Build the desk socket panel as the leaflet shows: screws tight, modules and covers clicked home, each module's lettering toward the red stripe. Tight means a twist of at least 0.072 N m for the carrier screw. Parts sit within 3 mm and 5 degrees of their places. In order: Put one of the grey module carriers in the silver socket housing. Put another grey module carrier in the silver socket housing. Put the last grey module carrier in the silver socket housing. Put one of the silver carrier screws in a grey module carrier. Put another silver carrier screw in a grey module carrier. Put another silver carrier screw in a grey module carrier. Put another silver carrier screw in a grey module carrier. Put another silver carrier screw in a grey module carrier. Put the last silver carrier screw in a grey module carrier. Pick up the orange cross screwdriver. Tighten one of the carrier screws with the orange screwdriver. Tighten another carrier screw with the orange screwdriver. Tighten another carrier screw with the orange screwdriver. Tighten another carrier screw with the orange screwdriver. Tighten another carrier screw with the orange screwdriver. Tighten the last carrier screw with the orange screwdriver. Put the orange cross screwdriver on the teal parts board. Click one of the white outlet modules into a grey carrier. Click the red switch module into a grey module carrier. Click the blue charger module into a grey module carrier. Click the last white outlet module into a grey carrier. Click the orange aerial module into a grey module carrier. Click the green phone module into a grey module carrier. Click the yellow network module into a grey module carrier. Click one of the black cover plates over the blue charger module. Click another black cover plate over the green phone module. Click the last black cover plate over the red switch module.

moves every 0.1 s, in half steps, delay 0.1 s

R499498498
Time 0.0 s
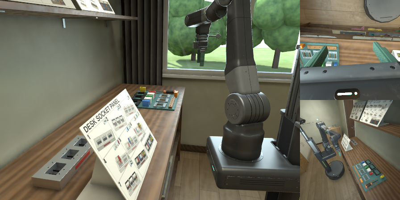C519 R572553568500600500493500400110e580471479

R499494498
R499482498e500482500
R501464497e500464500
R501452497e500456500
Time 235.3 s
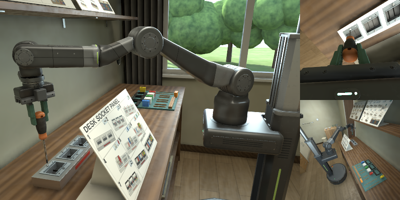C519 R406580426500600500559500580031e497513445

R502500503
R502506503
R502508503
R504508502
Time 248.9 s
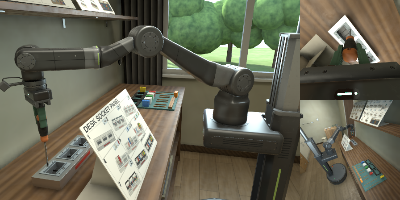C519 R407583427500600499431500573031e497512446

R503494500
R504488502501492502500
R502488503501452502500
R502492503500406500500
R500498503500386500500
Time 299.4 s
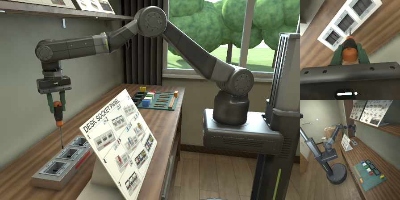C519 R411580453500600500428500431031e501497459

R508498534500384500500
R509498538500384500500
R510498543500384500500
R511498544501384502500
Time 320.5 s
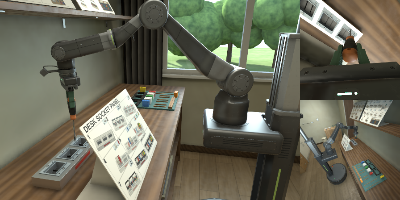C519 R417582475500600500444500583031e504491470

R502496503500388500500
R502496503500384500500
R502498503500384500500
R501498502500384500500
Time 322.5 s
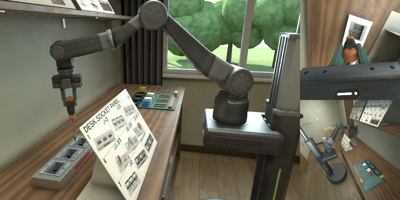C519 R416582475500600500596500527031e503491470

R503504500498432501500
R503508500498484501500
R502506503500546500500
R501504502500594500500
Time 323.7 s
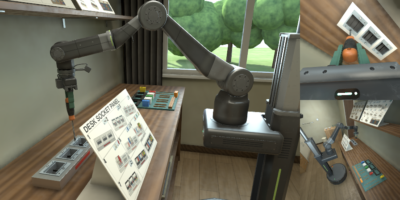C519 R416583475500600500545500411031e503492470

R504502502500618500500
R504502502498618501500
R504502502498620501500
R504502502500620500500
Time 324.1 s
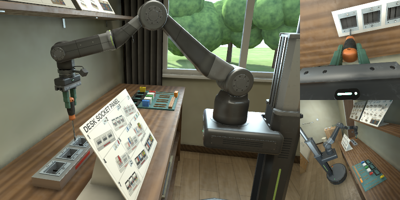C519 R416583475500600500459500409031e503492470

R503502500500618500500
R504502499500618500500
R504502499500618500500
R503502500498618501500
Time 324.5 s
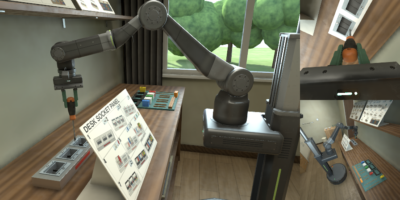C519 R416583475500600500403500475031e503492470

R503502500500620500500
R503502500501620502500
R504502499501618502500
R503502500501610502500
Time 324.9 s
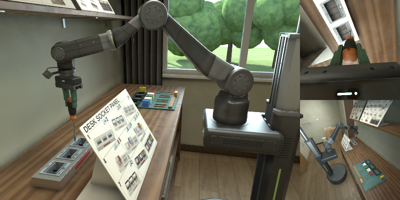C519 R417583475500600500419500559031e503491470

R501502502500570500500
R501502502500526500500
hold
hold
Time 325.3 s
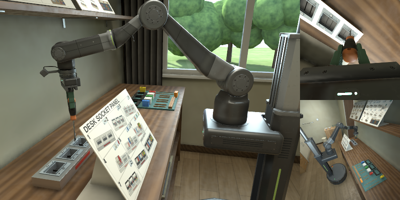C519 R417583475500600499450501587031e503491470

R503496500
R501490502501492502500
R502490503501452502500
R502492503500408500500
R502496503500388500500
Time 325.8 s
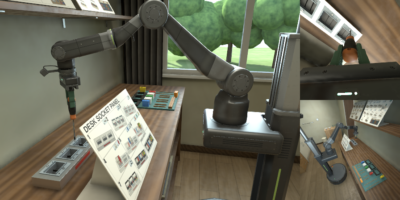C519 R417582475500600500430500571031e504491470

R502498503500384500500
R501498502500384500500
R501498502500384500500
R501498502500382500500
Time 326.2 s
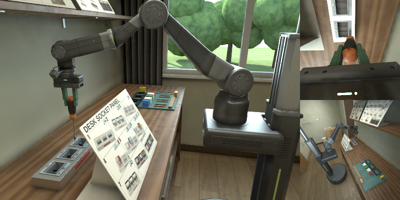C519 R416582475500600500400500503031e504491471

R501498502500382500500
R501498502500384500500
R501498502500384500500
R501498502500384500500
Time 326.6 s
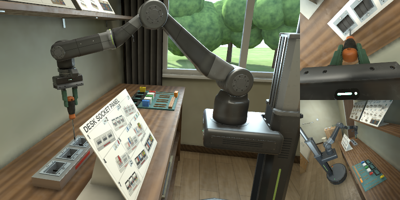C519 R416582475500600500444500417031e503491471

R501498502500384500500
R500498500500382500500
R500498500500382500500
R502498499501384502500
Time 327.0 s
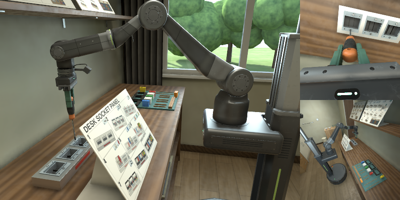C519 R416582475500600500518500402031e503492471

R502496499501384502500
R503496498500382500500
R504498499500382500500
R503498500500384500500
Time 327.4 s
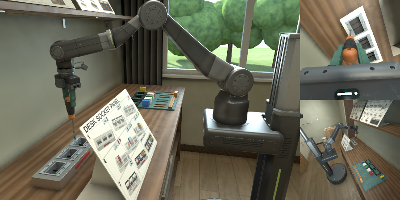C519 R416582475500600500593500462031e503491470

R503496500500384500500
R504498499500384500500
R504500499498392501500
R503504500498432501500
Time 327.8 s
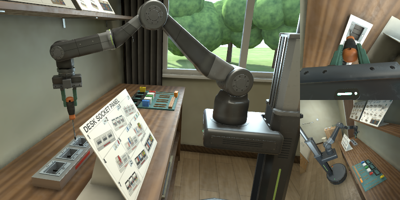C519 R416582475500600500593500538031e503491470

R501508502500482500500
R501506502500538500500
R501504502500578500500
R502502503500594500500
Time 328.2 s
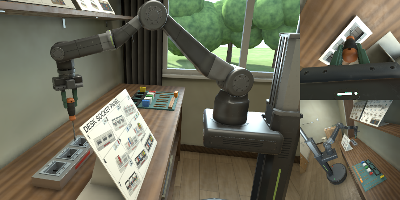C519 R416583475500600500585500553031e503492470

R501502502500598500500
R501502502500600500500
R501502502500600500500
R502502503500600500500
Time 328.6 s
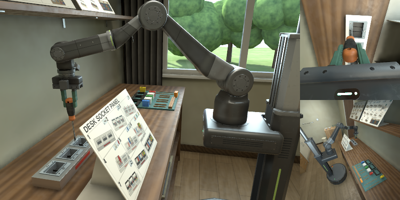C519 R416583475500600500599500484031e503492470

R502502503500600500500
R502502503500600500500
R504502502500598500500
R504502502500598500500
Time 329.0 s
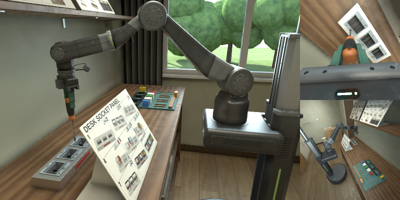C519 R416583475500600500561500421031e503492470

R504502502500594500500
R504502502500560500500
hold
hold
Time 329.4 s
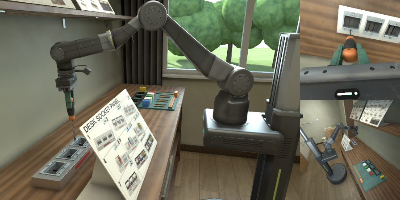C519 R416583475500600500504500400031e503492470

hold
R503502500500534500500
R504502502500568500500
R504502502498580501500
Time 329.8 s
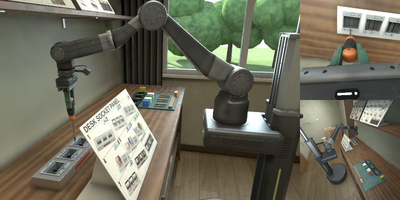C519 R416583475500600500493500400031e503492470

R504502502498576501500
R503502500500548500500
R501502502500518500500
hold
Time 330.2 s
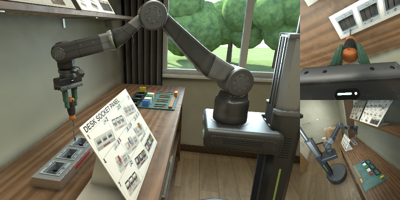C519 R416583475500600500447500415031e503492471

hold
R503502500500540500500
R503502500500574500500
R503502500501554502500
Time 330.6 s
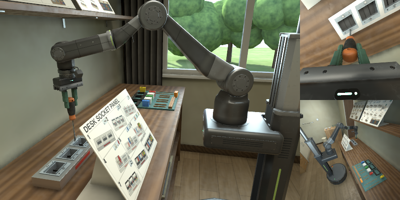C519 R416583476500600500437500423031e503492471

R503502500501522502500
hold
hold
R504502502498540501500
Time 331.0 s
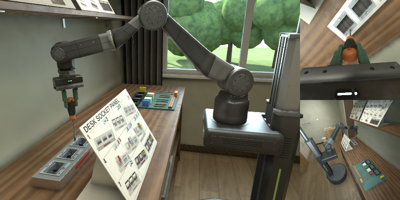C519 R416583475500600500420500440031e503492470

R504502502498574501500
R503502500500556500500
hold
hold
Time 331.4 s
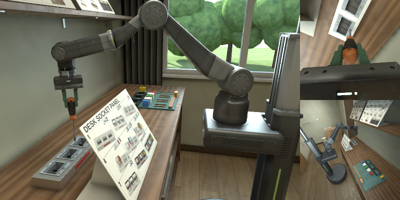C519 R416583475500600500405500469031e503492470

hold
R501490502500500500500
R501478502500498500500
R504458502500502503500
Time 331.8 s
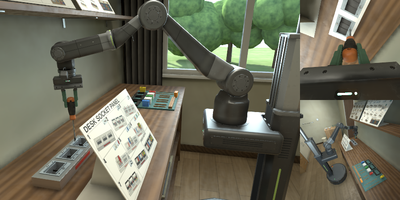C519 R416582475501600500405501469031e503492470

R504454502500506503500
R503468500500504500500
hold
hold
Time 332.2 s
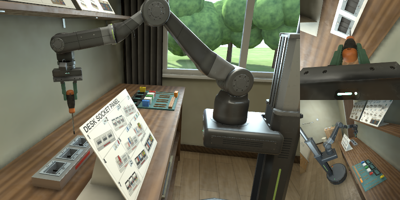C519 R416575475500600500404500471031e505489471

hold
B500499500
B500490500
B500475500
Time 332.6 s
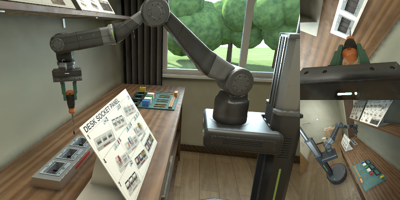C519 R416575476500600500404500471031e505489471

B500463500
B500461500
B500469500
B500485500
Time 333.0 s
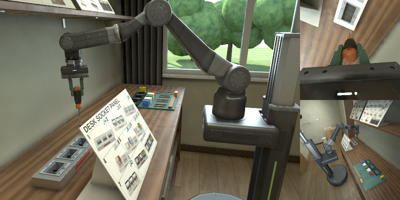C519 R420575492500600500404500471031e508489484

hold
hold
hold
hold
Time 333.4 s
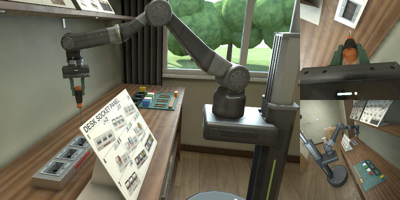C519 R420575492500600500404500471031e509489488

hold
hold
hold
R510498513501498502500
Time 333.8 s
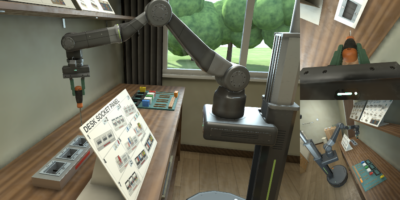C519 R420575492500600500404500471031e509489488

R517498529501496502500
R530496553502492503500
R540496575504490505500
R554496597506486508500
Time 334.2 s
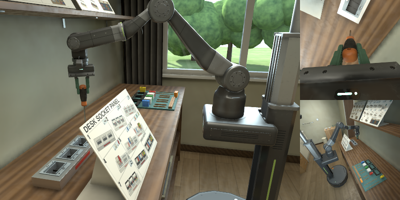C519 R424575501498600501406499467031e512485491

R563496616509484508500
R568494622508482507500
R566496623508482507500
R567496620509482508500
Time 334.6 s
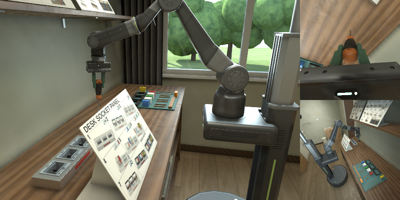C519 R438575526491599506411495455031e521475501

R567496620509482508500
R567496620509484508500
R567496620508484507500
R567496620508482507500
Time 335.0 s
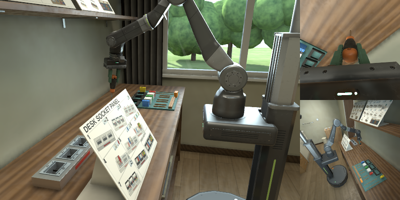C519 R452574552484598510418492443031e531468512

R565496619509482508500
R565496619509482508500
R565496619510482507500
R565496619509484508500
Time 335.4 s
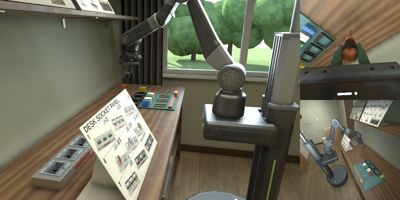C519 R468574583475596513429491431031e541464526

R565494619509482508500
R565494619508482507500
R566496616508482507500
R566496616509482508500
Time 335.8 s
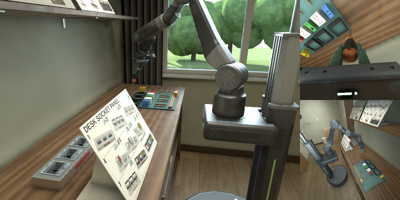C519 R480573606468594514438491422031e546465536

R565496619509482508500
R564494617509482508500
R566496616509482508500
R566494616509484508500
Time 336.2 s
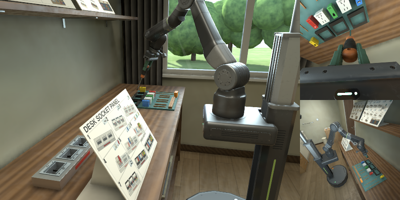C519 R494573632460591515450492414031e552469550

R566494616509484508500
R566494616510482507500
R566494616509482508500
R566494616509482508500
